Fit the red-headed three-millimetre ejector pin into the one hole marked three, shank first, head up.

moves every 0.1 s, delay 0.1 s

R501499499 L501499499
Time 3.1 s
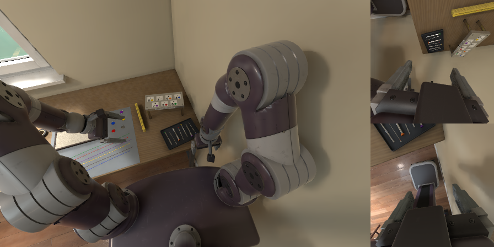C559 R523666316500600501598500518094e530543297 L433647334556578529488473596094e424545286

L504502501500502501500
L509505504500504501500
R500500500 L515510509500508503500
L522516514500512505500
L527519516501514506500
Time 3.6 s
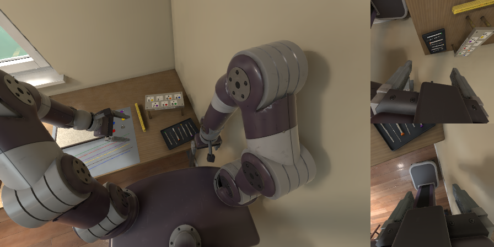C559 R523666316500600501598500518094e530543297 L438650337556580524497473596094e425547289

L528521518501516507500
L528522518501517508500
L528522518502517509460
L527521517502516509460
L526521517502516509460
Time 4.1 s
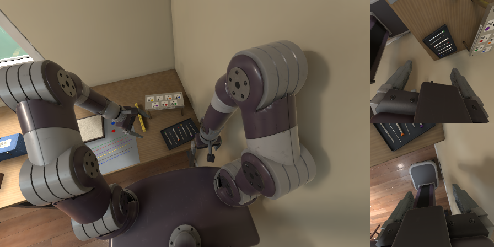C559 R523666316500600501598500518094e530543297 L454664347547588507533475591064e435556306

L525521517502516509472
L525521517502517509500
L524522517502517509500
L524523517502516509500
L524523517501516509500
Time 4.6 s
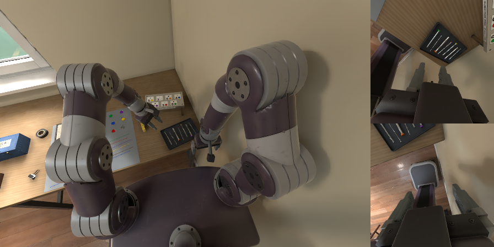C559 R523666316500600501598500518094e530543296 L466675356534594497561480577036e445564315

L525524517501517509500
L525527518501517509500
L525529519501517508500
L526532520501516508500
L526535520501516508500
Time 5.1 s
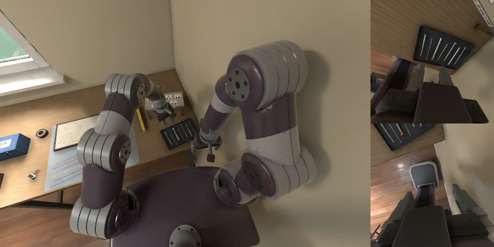C559 R523666316500600501598500518094e529543296 L480690365516598490584492553036e459580325

L524538518501514507500
L520538514501511505500
L513533509502507503500
L506525505502503501500
L502514502501501500500
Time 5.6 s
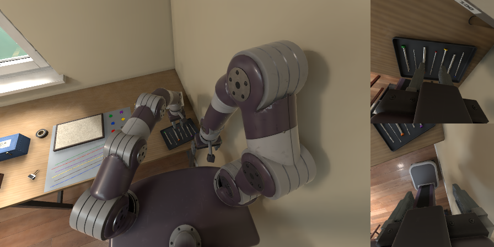C559 R523666316500600501598500518094e529543296 L490709373504599488594501535036e471605330

L500505500
hold
hold
hold
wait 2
L499498499
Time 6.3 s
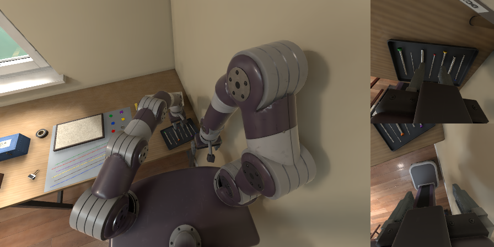C559 R523666316500600501598500518094e529543296 L491712373504599488594500535036e472609330

hold
hold
L499499499500500500475
L499500499
L499501500
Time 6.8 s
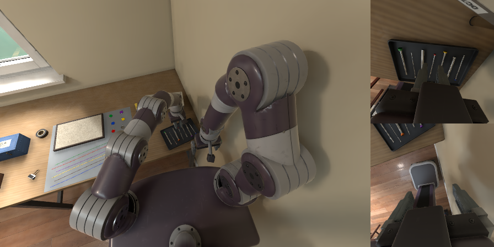C559 R523666316500600501598500518094e529543296 L491711373504599488594500535012e471609330

L500504502
L500506503
L499510503
L499512503
L499513501
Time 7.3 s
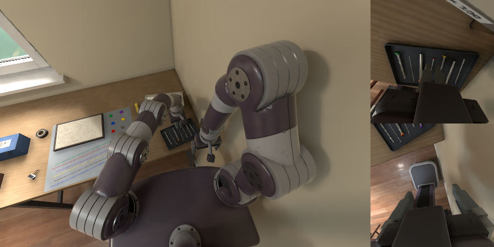C559 R523666316500600501598500518094e529543296 L490715375504599488594501535011e471614330

L500513499
L500511499
L500508499
L500505500
L500504499
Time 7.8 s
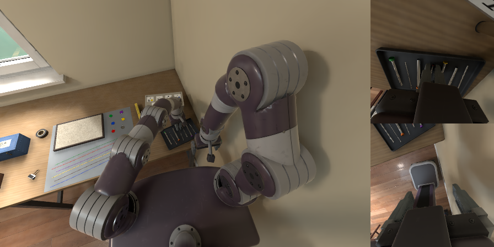C559 R523666316500600501598500518094e529543296 L491722375504599488594501535011e471623330

hold
hold
L499499499500499500489
hold
hold
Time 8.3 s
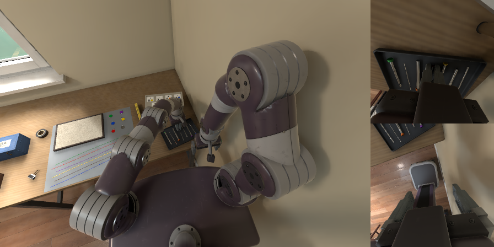C559 R523666316500600501598500518094e529543296 L491722375504599488593500536005e471623330

hold
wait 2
L499492498
L499483499502501500500
L499472502506503500500
L498463503511505500500
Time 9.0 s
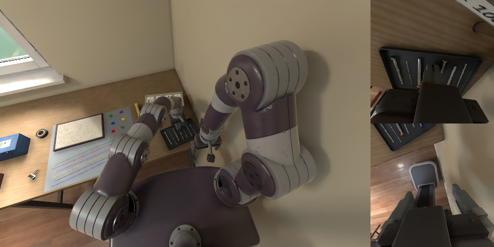C559 R523666316500600501598500518094e529543296 L490716376504600493594499534005e471613330

L496458506518508499500
L495457509525510498500
L494459511528511498500
L493461513529512497500
L492464514529511497500
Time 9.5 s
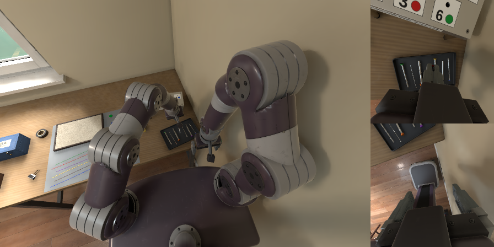C559 R523666316500600501598500518094e529543297 L488696381510595531598485515005e470588325

Re500500501 L491466515529511497500e486483486
L489468517529512496500
L488470518530512495500
L486472518530512495500
L484474519530513497500
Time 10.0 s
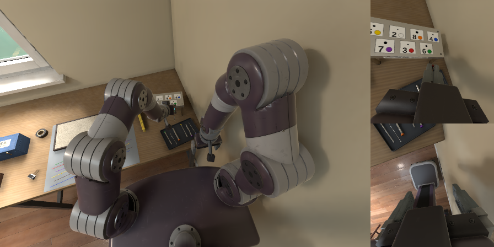C559 R523666316500600501598500518094e529542297 L483678390528565571596478482005e461579319

L481477521530513499500
L478480523530512500500
L475485524527509501500
L474490522524506502500
L478495518516503502500
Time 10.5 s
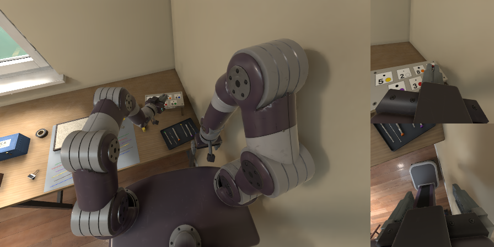C559 R523666316500600501598500518094e530542297 L472668402546523586589494454005e447590324

L484498512508500501500
L492499506
hold
hold
hold
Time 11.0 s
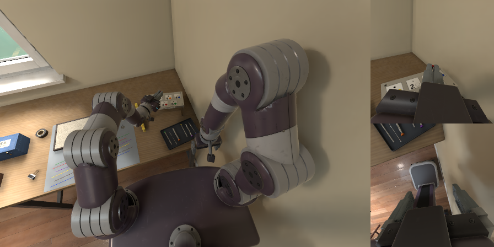C559 R523666316500600501598500518094e530542296 L467667406547514587588500453005e442597326

hold
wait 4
L501500501500500500507
L502501502
L503504504
L503505504500500501500
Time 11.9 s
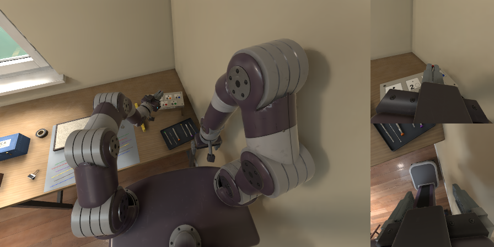C559 R523666316500600501598500518094e530542297 L468668407547514587588500453005e442598326

L502505503
L501503501
L500501499
hold
hold
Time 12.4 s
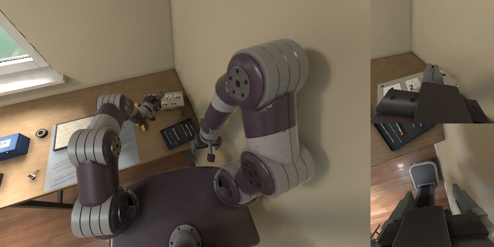C559 R523666316500600501598500518094e530542297 L468670409546514587588500453005e443601327

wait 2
L500500500
L500501499
L500502499
L500502499
L500503499
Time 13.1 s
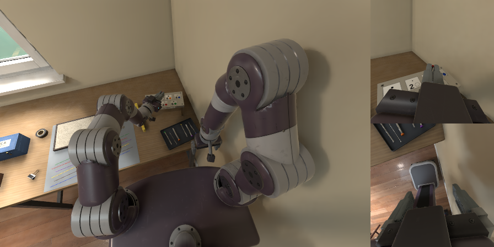C559 R523666316500600501598500518094e530542297 L468671409546514587588500453005e443602327

L500504499
L500506499
L500507499
L500508499
L500507499
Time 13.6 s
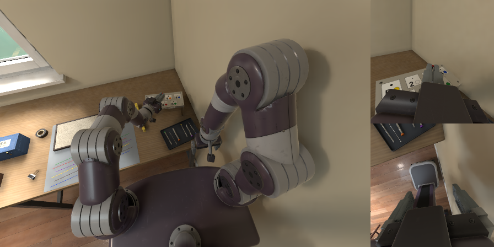C559 R523666316500600501598500518094e530542296 L468675409546514587588500453005e443606328

L500505498
L500505498
hold
hold
hold
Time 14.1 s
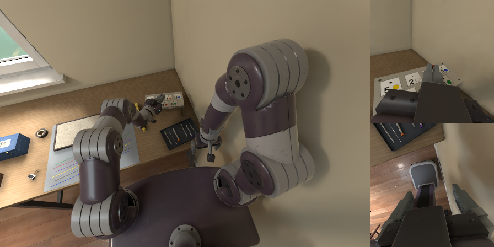C559 R523666316500600501598500518094e530542296 L469677409546514587588500453005e443607328

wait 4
L500498498
hold
hold
L500499499501500500500
L500499499499500501509
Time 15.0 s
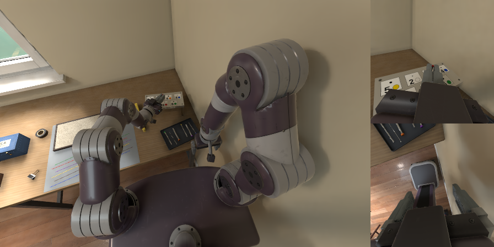C559 R523666316500600501598500518094e530542296 L469677409546514587588500453005e443607327

L500499498495499503500
L500499498491497504500
L500498498488494505500
L500498498486491506500
L500498498486490506500
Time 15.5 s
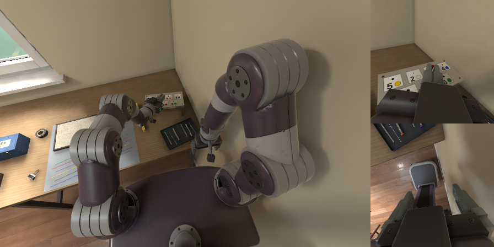C559 R523666316500600501598500518094e530542296 L468677408539530587591500459006e447597326

L500499498486489505500
L499499498486488504500
L500499498485489504500
L500498498485489504509
L500498498484491503500
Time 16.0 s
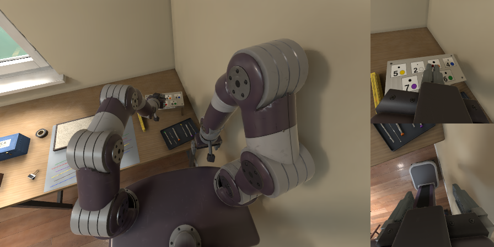C559 R523666316500600501598500518094e529542297 L468677408520553582597500476006e453587324

L500498498483494502500
L500498498483496502500
L500498498482499502500
L500499499500500500500
hold
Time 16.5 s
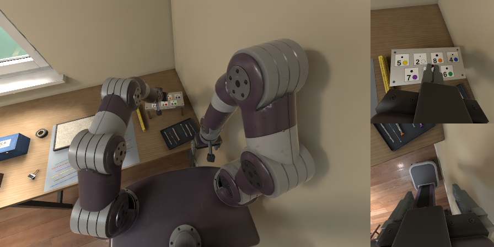C559 R523666316500600501598500518094e529542297 L468677407509577563599500486006e456582324

hold
hold
hold
hold
R498499502 L499499499497500500500
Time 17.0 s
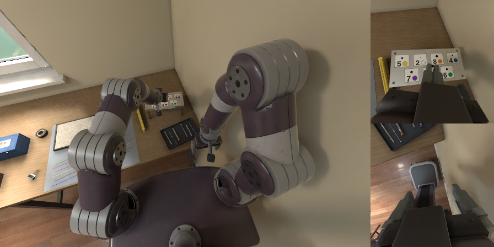C559 R523666316500600501598500518094e529542297 L468677408510572568599500486006e456582324

R496499505 L500499498493500501500
R495500506 L500498499489500501500
R495500506e498501502 L500498499486500502500e501495509
R496500506e498502504 L500498498484500502500e501497508
R496499506 L500498498483500502500
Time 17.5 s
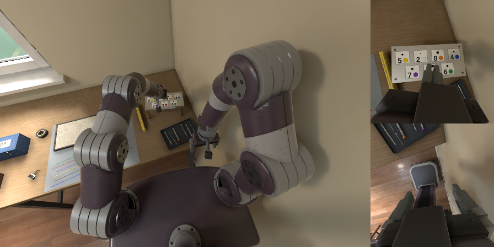C559 R521667320500600501598500518094e528544298 L468678407507586551599500486006e457582326

R496499504 L500498498483500502500
R497499503 L500498499484500502500
R498499503 L500498499484500502500
R498499502 L500498499484501502500
R498500501 L500498499489501501500
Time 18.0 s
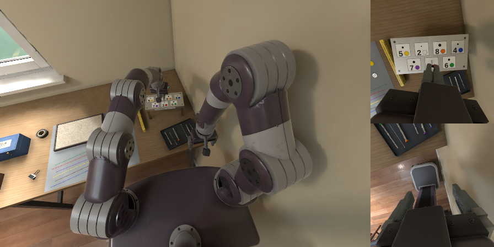C559 R519666322500600501598500518094e528544299 L468677407503598522599500486006e457593332

L500499498494500500500
R500499499
L500500498499500500500
hold
L500499499
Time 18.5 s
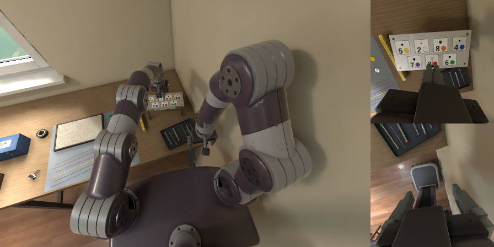C559 R519667322500600501598500518094e528544300 L468677407502599516599500486006e457597333

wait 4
R499499498
hold
R500499498
hold
R500499499
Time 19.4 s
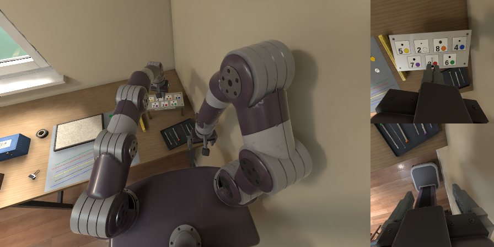C559 R519666322500600501598500518094e528544299 L468677407502599516599500486006e458598333

L500500499500500500505
L499502499
L499505499
L500509498
L500509499501500500505
L500508499
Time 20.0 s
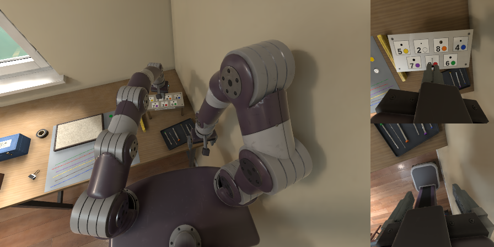C559 R519666322500600501598500518094e528544299 L468679407502599516599500486005e457599333

L500508499
L500511499
L499511500
L499509499
L500512499
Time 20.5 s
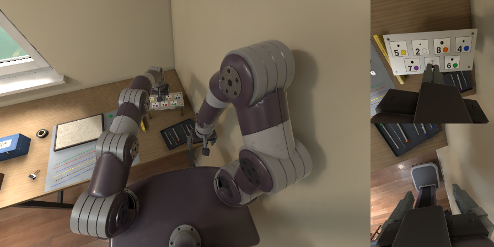C559 R519666322500600501598500518094e527544300 L468684407503599517599500486005e457603334

L500513500
L500510500
L500509499
L500513499
L500510499
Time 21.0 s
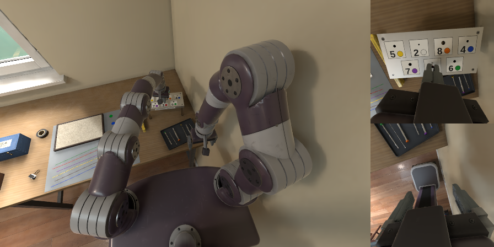C559 R519666322500600501598500518094e528544300 L468689408502599517599500486005e458608334

L500507499
L500506499
L500504499
hold
hold
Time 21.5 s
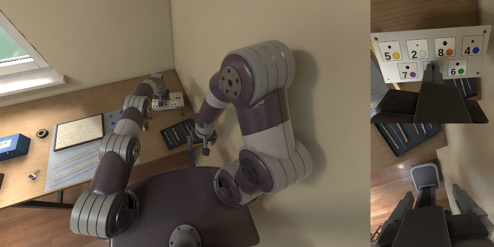C559 R519666322500600501598500518094e528544299 L468694407502599516599500486005e458611334

L500500499500500500520
hold
hold
hold
L499497499501500500540
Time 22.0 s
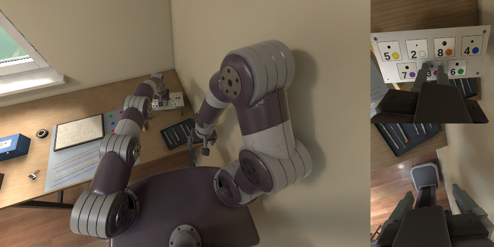C559 R519666322500600501598500518094e527544300 L468694407502599516599500486025e458612334

L499493499502500500540
L499485499504500499515
L499476497506500499500
L499469493508500499500
L499465488511500499500
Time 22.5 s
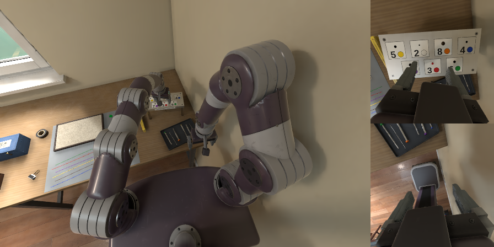C559 R519666322500600501598500518094e528544299 L468687407503597523599500486070e457601333

L498467485512500499500
L498471484512500498500
L498478486509500499500
L498486489506500499500
L499492493503500499500
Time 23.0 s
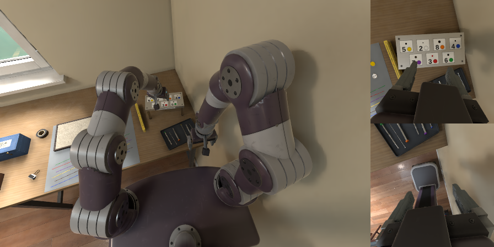C559 R519666322500600501598500518094e528544300 L467672400506590544599500486070e456574323

hold
hold
hold
hold
hold
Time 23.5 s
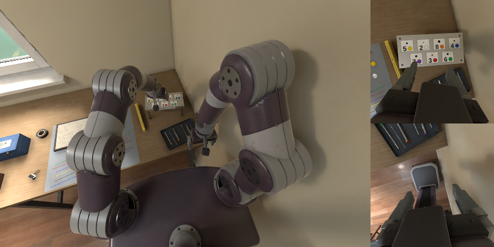C559 R519666322500600501598500518094e528544299 L467671399507590544599500486070e456573322

hold
hold
hold
hold
hold
